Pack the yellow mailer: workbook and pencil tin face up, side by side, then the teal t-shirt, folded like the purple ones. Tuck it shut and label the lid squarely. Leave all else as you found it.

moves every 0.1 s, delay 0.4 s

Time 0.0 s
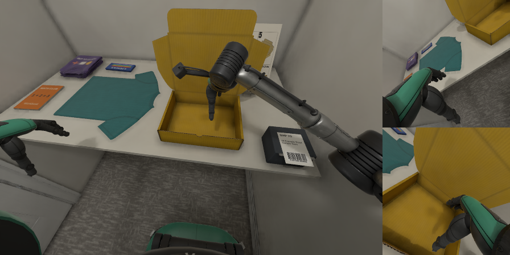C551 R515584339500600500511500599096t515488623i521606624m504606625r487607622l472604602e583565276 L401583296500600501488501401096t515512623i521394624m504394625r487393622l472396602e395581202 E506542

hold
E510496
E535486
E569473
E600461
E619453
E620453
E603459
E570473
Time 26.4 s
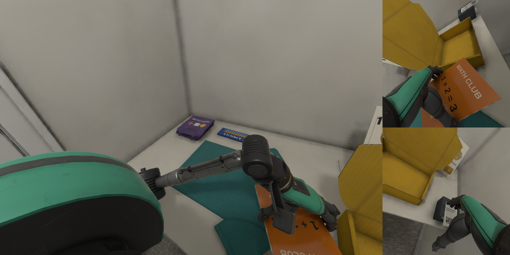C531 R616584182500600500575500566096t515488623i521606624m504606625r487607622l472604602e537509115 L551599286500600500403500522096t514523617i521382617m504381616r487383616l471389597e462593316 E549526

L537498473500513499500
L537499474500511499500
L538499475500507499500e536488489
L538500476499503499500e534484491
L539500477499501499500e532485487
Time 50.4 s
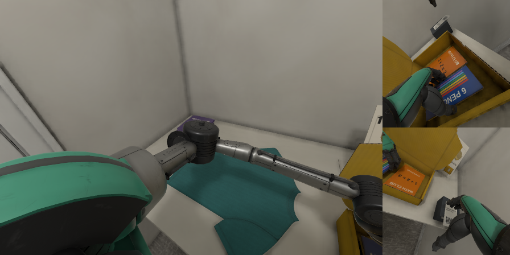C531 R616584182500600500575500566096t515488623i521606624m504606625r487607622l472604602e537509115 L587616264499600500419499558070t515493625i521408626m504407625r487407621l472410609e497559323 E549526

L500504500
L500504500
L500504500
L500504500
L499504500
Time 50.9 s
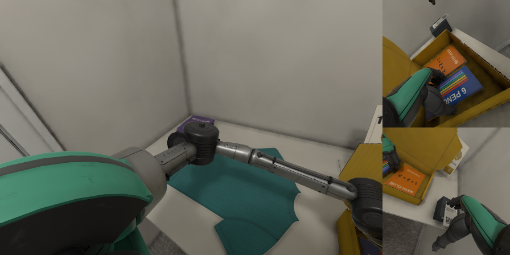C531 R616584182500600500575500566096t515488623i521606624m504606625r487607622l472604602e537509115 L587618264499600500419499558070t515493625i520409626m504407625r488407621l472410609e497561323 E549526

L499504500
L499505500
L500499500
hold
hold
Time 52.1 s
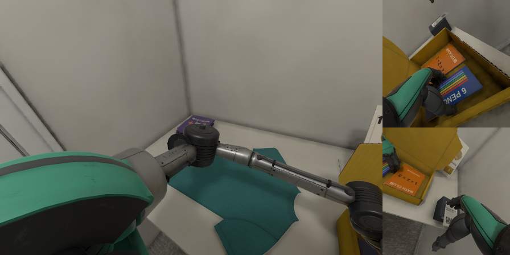C531 R616584182500600500575500566096t515488623i521606624m504606625r487607622l472604602e537509115 L587620264499600500419499558071t515494625i521408626m504407625r488407621l472410609e497562323 E549526

Lt500501500i500498500m500497500r500497500l500498499
L500500500t500502500i500498500m500497500r500497500l500496499
Li500498500m500497500
Li500499500m500497500
hold
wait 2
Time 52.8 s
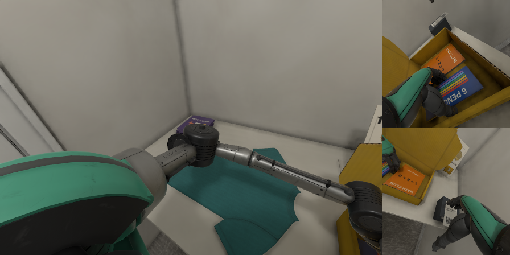C531 R616584182500600500575500566096t515488623i521606624m504606625r487607622l472604602e537509115 L587620264499600500419500558077t515497625i521405626m504404625r488404621l473407608e497562323 E549526

hold
L500492500
L500482500
L500471500t500502500m500501500r500499500l500497499
L500464500t500504500i500499500l500496499
L500464500
L500469500500501499500t500503499
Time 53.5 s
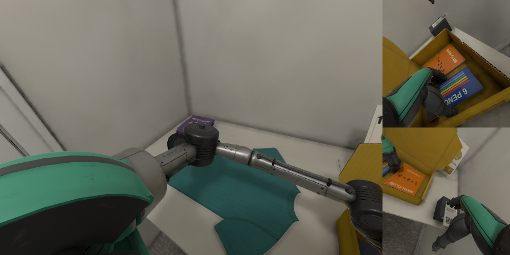C531 R616584182500600500575500566096t515488623i521606624m504606625r487607622l472604602e537509115 L587617264499600500419499558079t515497625i521405626m504402625r488404621l472406608e497560323 E549526

L500477500e501487502
L500484500
L500491500t500501500
hold
hold
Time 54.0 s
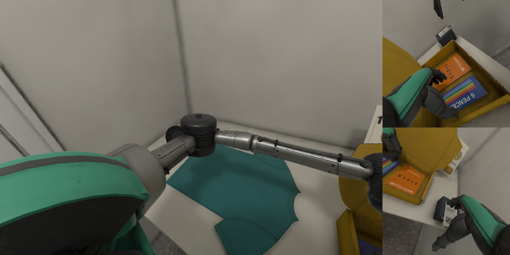C531 R616584182500600500575500566096t515488623i521606624m504606625r487607622l472604602e537509115 L587601264501600500419500559083t515502625i521404626m504403625r488403621l473404607e497553325 E549526

hold
B499501501
B495506510
B487515527
B479524543
B474530553
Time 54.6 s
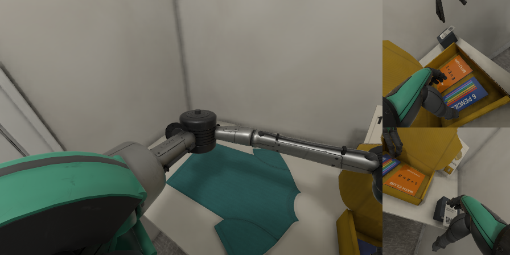C531 R616584182500600500575500566096t515488623i521606624m504606625r487607622l472604602e537509115 L587599264500600500419500559084t515503625i521404626m504403625r488403621l473404607e498552325 E549526

B472531555
L499499500 B475528550
B482521537
B491510519
hold
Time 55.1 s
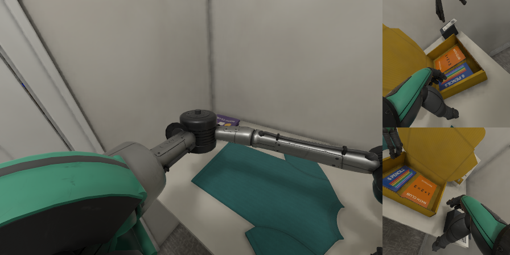C531 R616583182500600500575500566096t515488623i521606624m504606625r487607622l472604602e538509114 L587598264501600500419501559084t515503625i521404626m504403625r488403621l473404607e498552324 E549526

hold
hold
hold
hold
hold
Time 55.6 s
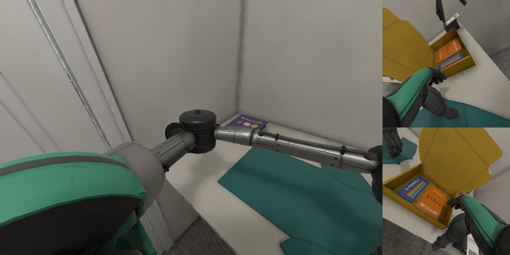C531 R616584182500600500575500566096t515488623i521606624m504606625r487607622l472604602e536509115 L587599264500600500419500559084t515503625i521404626m504403625r488403621l473404607e497552325 E549526

hold
hold
E486505
E458514
E424527
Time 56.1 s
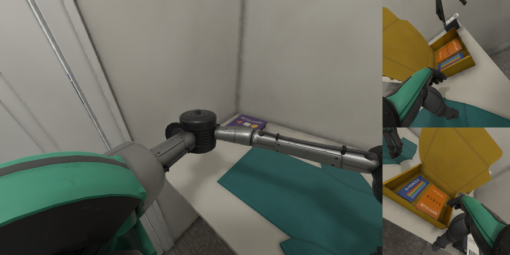C531 R616584182500600500575500566096t515488623i521606624m504606625r487607622l472604602e537509115 L587598264500600500419500559084t515503625i521404626m504403625r488403621l473404607e497552325 E549526

E397536
E386540
E395537
E423527
hold
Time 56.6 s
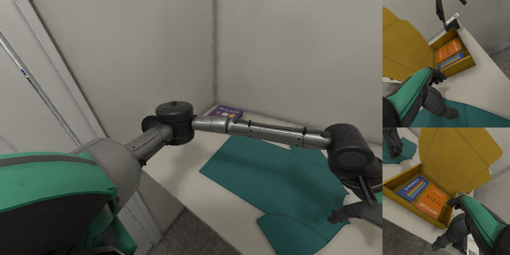C538 R623581214500600500556500583096t515488623i521606624m504606625r487607622l472604602e564506129 L574596286500600500407500537084t515503625i521404626m504403625r488403621l473404607e472549322 E534531

hold
hold
hold
hold
hold
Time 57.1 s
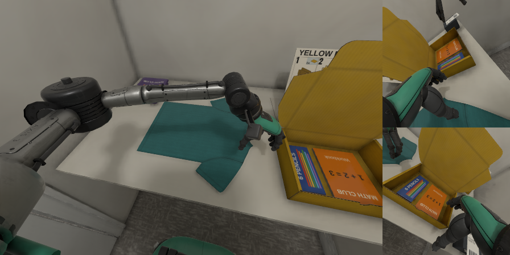C547 R618577264500600500520500598096t515488623i521606624m504606625r487607622l472604602e595502162 L546592312500600500400500499084t515503625i521404626m504403625r488403621l473404607e437546307 E512539

hold
Li500499500
Lt500502500i500497500m500499501
Lt500506499i500494499m500495500r500497500l500497499
Lt500508499i500493499m500492500r500494500l499494497
Lt500507499i500494499m500492500r500494500l499493496
Lt500504499r500494500l500494497
Lr500495500l500496498
Lr500497500
hold
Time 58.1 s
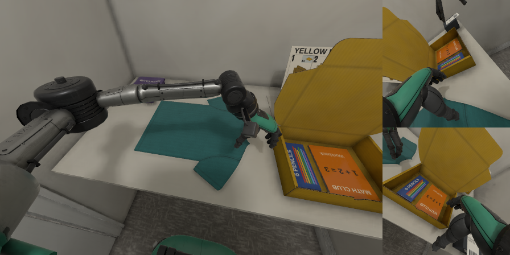C547 R618577264500600500520500598096t515488623i521606624m504606625r487607622l472604602e596502163 L545592312500600500400500498096t515511623i521395624m504396625r488398621l472399604e437545306 E511539

R498501505m500499500r500499500 L497500501r500501500
R496502513 L491500502500501500500
R492504524t500502501i500499500r500498500l500499501 L483500504t500498501i500502501m500502500r500502500l500502501
R487507535t500508502i500496501m500498500 L475500506500502500500
R483508541t500501500i500497501m500499500r500498500l500498501 L470500506t500496501i501500500m500499500r500503500l500502501
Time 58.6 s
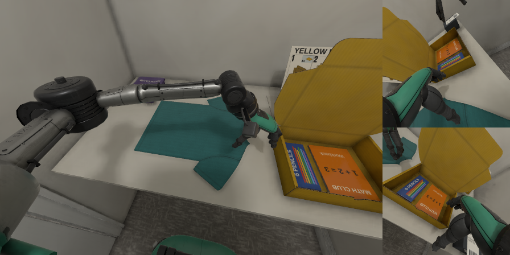C547 R618577265500600500520500598096t515488623i521606624m504606625r487607622l472604602e596502164 L545592312500600500400500498096t515512623i521394624m504394626r488393621l472395602e437546306 E511539

R480509541t500508502i500495502m500496500r500498500 L468500506499502500500t500493502i500502501m500501500
R477508539t500501500i500498500m500498500l500501500 L467500507499503501500t500497501i500503501m500502500r500502500l500499500
R475508536t500503501i500498500m500499500r500498500l500498501 L466500507500503501500m500504500r500502500l500501501
R472508531t500509502i500495501m500498501r500496500l500496502 L465500506500503500500t500499500i500503500m500504500r500504500e471497489
R469507525t500501500i500499500m500499500l500499501 L465500506499503500500i500502500m500504500r500503500l500504502e471496488
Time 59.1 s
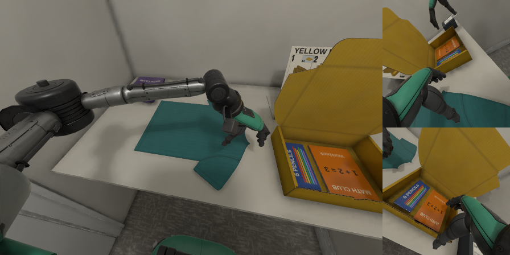C547 R612581281500600500520500598096t515492624i521603625m504604625r488604622l472602603e609503179 L533592314501600501400501501096t515509624i521396625m504395626r488397621l472398603e424546304 E511539

R465506520500500500500t500506501i500496501m500497500r500495500l500499501 L465500506t500498500m500504500r500504500l500504502
R462507518t500494498i500501499m500499499r500498500 L464501506500502501500t500498500i500498499m500504500
R460506517t500499499i500498499m500496500r500496500l500497501 L464501507500502501500t500498499i500501498m500505500r500504500
R458505516m500495500 L466501507499502500500t500497500i500491498l500501501
R456505514t500502499i500496499m500495500r500495500 L466501506499503500500m500505500r500505500
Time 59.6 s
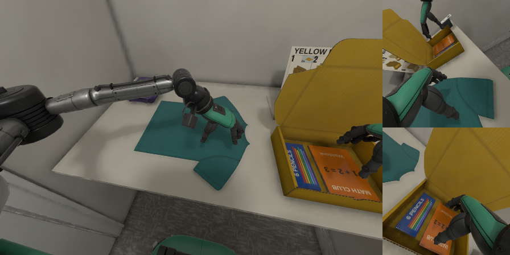C547 R595585298500600500520500598085t515499626i521597626m504601626r488599622l472598606e622521196 L513592319501600500400501506086t515504625i521405627m504401625r488401621l472401605e409546298 E511539

R455505513t500503500i500496500m500495500l500498501e489554543 L466501506t500498500i500494499m500500499r500503500l501503501
R455505512500500500500t500503500i500495500m500495500r500495500l500496502 L465502505500502501500t500495501i500505501m500501500l501503501
R455505510t500504500m500495500r500497500 L465502505500502500500t500500499i501500500m500502500r500502500l500502501
R455508507t500504500i500496500m500495500r500496500l500496502 L464502506500503500500t500498499i500504499m500505500r500505500l499503501
R455508503t500504500m500496500 L464503506499503501500t500499499i500508499m500505500
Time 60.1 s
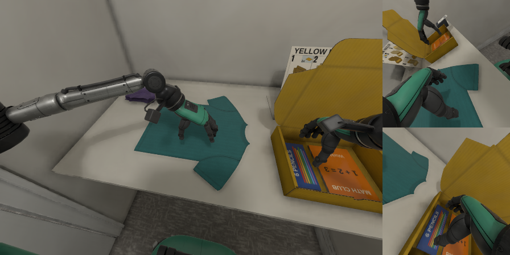C547 R573588306500600500520500598079t515499624i521593625m504594625r488593622l472595607e622553216 L494593322500600500401500510083t515501625i521398625m504407625r488407621l472405607e396546289 E511539

R455509499t500504500i500496500m500495500r500496500l500496501 L464504505499503501500t500495500i500511500m500505500r500505500l500504501
R456510495t500504500m500497500 L464507504500503500500t500494500i500511500m500504500
R456510491t500504500i500496500m500496500r500496500l500496500e476518525 L464508504500502500500t500494500i500505500m500505500r500504500l500503500
R457511488t500504500e476516523 L464509504500502500500t500495500i500504500
R459514486t500504500i500495500m500495500r500495500l500496500 L466510504500503500500t500495500i500505500m500505500r500505500l500504500e491494488
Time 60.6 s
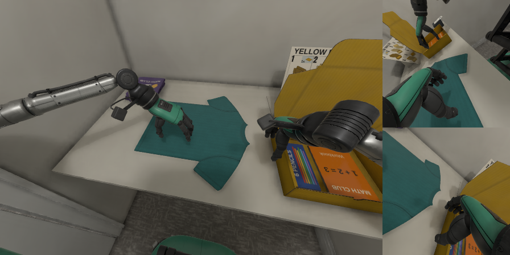C547 R552591310500600500520500598068t515504625i521588625m504588625r488588622l472590609e610570236 L477594325500600500401500515074t515498624i521407625m504411625r488412621l472411609e387545280 E511539

R461516485t500504500 L467512503t500495500m500504500
R465517484t500504500i500495500m500495500r500495500l500495500 L470513502t500496500i500505500m500505500r500505500l500505500
R471517483t500504500i500496500m500496500r500496500 L474514500t500496500i500505500m500504500r500504500l500504500
R478515485t500504500i500495500m500495500r500495500l500496500 L481512500t500496500i500505500m500505500r500505500l500504500
R484512488t500504500m500497500r500497500 L487510500500501501500t500496500i500505500l500503500
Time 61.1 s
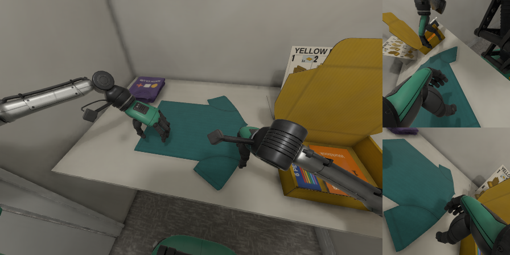C547 R529598304500600500520500598057t515510625i521582625m504582625r488582622l472584609e597579247 L458599327501600500402500520057t515489624i521417626m504418625r488418621l472416609e381542272 E511539

R491508492t500504500 L493507500t500498500i500501500m500501500l500502500
Rt500507499i500497500m500498500 Lt500492499i500505499m500502499
Rt500502500i500500501m499500500 Lt500499500i500501500m499500500
Ri500501500m499500500 Lt500494500i500504500m500502500
Ri500501500m500501500 Lt500502501i500498501m500499501
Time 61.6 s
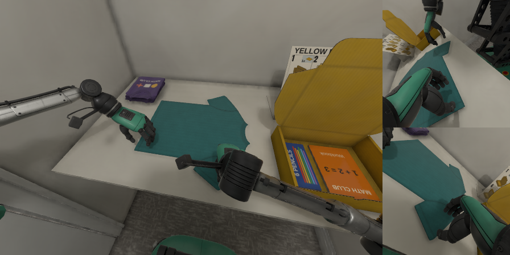C547 R517606297500600500520500598044t515516625i521575625m504576625r488576622l472578609e590585249 L447606328500600500402500521044t515483624i521424626m504425625r488424621l472422609e379542268 E511539

R500501500 L500501500i500499500
R500504500 L500504500500500499500i500498500m500499500
R500507499501500500500 L500507500
R500510499 L500510500499500499500
R500512499501500500500 L500511500499500499500
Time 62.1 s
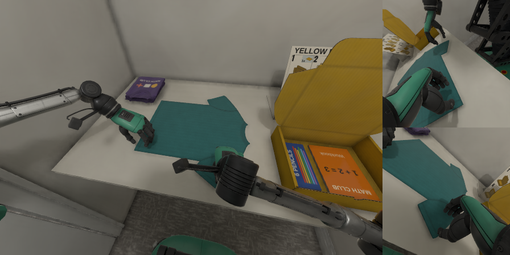C547 R516606297500600500520500598042t515519625i521575625m504575625r488576622l472578609e589585249 L447606328500600500402500520041t515481625i521425626m504425626r488424621l472422609e379542268 E511539

R500511499501500499500 L501511500500500498500
R500509499 L501509500
R500506500501500500500 L500506500
R500503500 L500503500
hold
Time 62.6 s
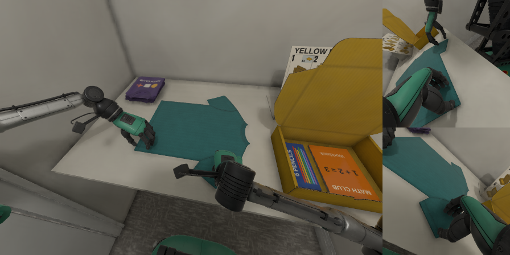C547 R516612296501600502520498598042t515519625i521575625m504576625r488576622l472578609e590586246 L447612328503600500402503520041t515481625i521425626m504425625r488424621l472422609e379544269 E511539

L500500500
R500500500
hold
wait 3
L499499499
hold
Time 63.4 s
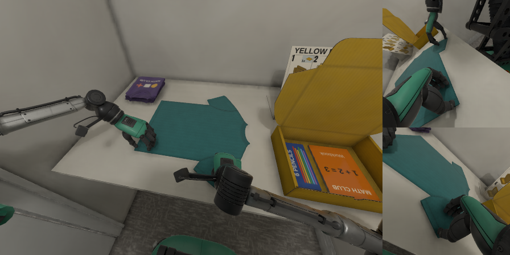C547 R516613297501600502520498598042t515519625i521575625m504576625r488576622l472578609e591586245 L447613328503600500402503520041t515481625i521425626m504425625r488424621l472422609e380544269 E511539

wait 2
R500500500 L500501500
R500501500 L500502500
R500502499 L501502500
R500503499 L501502500
R500503500 L500503500
R500503500 L500503500
L500503500
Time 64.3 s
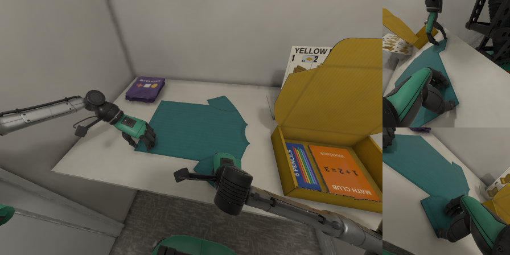C547 R516613297501600502520498598042t515519625i521575625m504576625r488576622l472578609e591587245 L447613328503600500402503520041t515481625i521425626m504425625r488424621l472422609e380544269 E511539

hold
Lt500501499
Rt501499500
hold
R500502500
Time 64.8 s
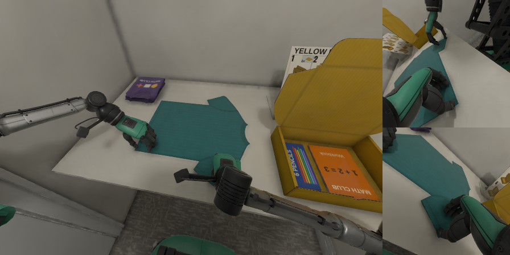C547 R516614297500600502520498598041t515519624i521575625m504576625r488576622l472578609e591587245 L447614328502600500402502520042t515481624i521425626m504425625r488424621l472422609e380545270 E511539

hold
Rt501498500 Lt499501501
hold
Rt501500500i500498500m500498500r500498500 Lt499500501i500502500m500501500r500501500l500501500
R500502501t501504500i500497500m500499500r500494500l500494500 Lt500496500i500503500r500506500l500506500
R501502502t501512498i500494499m500497499 L501503499t501488498i500507499m500503499
R501503503t502522496i500489498m500494499r500495500l500494500 L502503499t502478495i500511498m500506499r500505500l500506500
Rt503529492i500485497m500491498r500497500l500497500 L503502499499500499500t502472492i500514496m500508498r500503500
R501501502t502523492i500487496m500492498r500497500l500496500 Lt502478493i500512497m500508498r499504500l500504500
R501501502t501511497i500491498m500493499r500495500l500494500 L502501500t501490497m500507499r499505500l500505500
R501501502t499500501i500496499r500494500l500494500 L502502499t500499501i500504500m500505500r500506500l500506500
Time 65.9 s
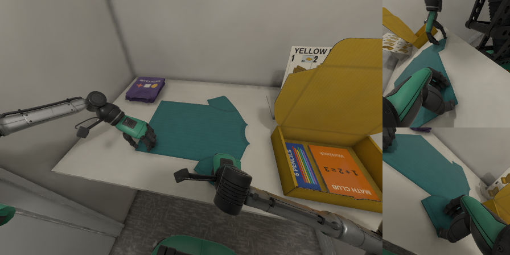C547 R516614297500600502520498598032t515525623i521571625m504574625r488571622l472573610e591587245 L448614328502600500402502520033t515476624i521430625m504427625r488430621l472427609e380545270 E511539

R501501502t499495503i500498501m500499501r500495500l500495500 L502502499t499503502i500503500r500505500
R501502502t499494503m500499501r500495500l500496500 L502503499t499503502m500502501r500505500l500504500
R500502502t499494503l500497500 L502503500t499503502i500501501l500503500
R500503502r500497500l501497500 L502503499r500503500l501503500
R501503502t500498501m500500501r500498500 Li500500501m500500501l501503500
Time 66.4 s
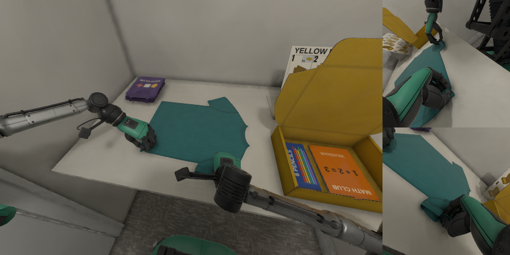C547 R517615298501600502520497598001t517545619i521560623m504563623r488564622l472566610e591587245 L449615328503600499402503520003t517456619i521441623m504437623r487436621l472435609e380545270 E511539

R501502502t500502500i500499501m500499501r500498500l500498500 L502503500t500497499i500502500m500501501r500503500
R501503503t500504499i500498500 L502503500t501496499m500502501l500502500
R501503503t501512495i499494498m500497499r500498500l500499500 L502503500t501490496i499505498m500503500
R501502503t501514494i499493497m500496499r500498500l500498500 L502503499t501488496i499506498m500503500r500501500l500502500
Rt502518492i499490497m500495499 L502503499t502482493i499509497m500504499r500501500
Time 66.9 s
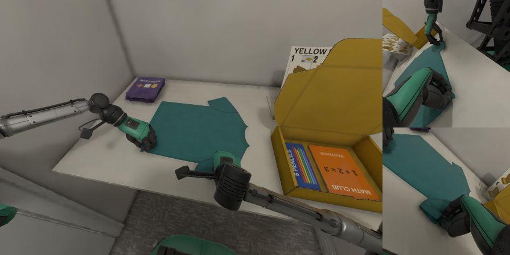C547 R517615299501600503520497598004t516540621i521558623m504561624r488559622l473561610e591586246 L450615328503600500402503520003t516460621i521444623m504440623r487441622l473440609e380545271 E511539

R500502502t503520491i500489496 L502503500t503480491i500511496m500504499r500501500
R500503502t503525487i500485494m500495498r500499500l500499500 L503503500t504476488i500514494m500505498r500502500l500502500
R501503503t504526487i500484494m500494498r500498500l500498500 Lt504475487i499516494m500506498r500502500
Rt503527486 L501502499t504474486i499517493r500502500l500502500
Ri498483493m501494498r500498500l500498500 Lt504473486m500505498r500502500
